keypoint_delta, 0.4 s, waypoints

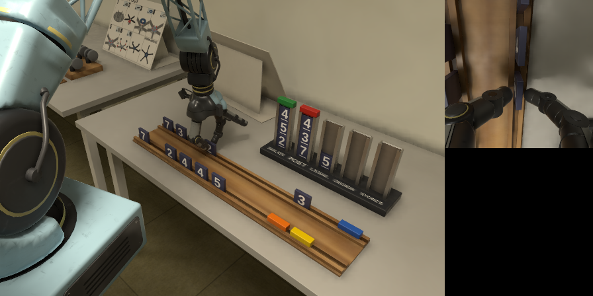R -39 620 949, 8 99 8, 69 -11 71, 16, tips 0 -21 175, 30 121 160, 0 18 177, -30 125 157. Camera 678, 0 56 83, 100 0 0

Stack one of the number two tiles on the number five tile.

R499504500510499508494501492t500505501i500504497m500494500r500499500
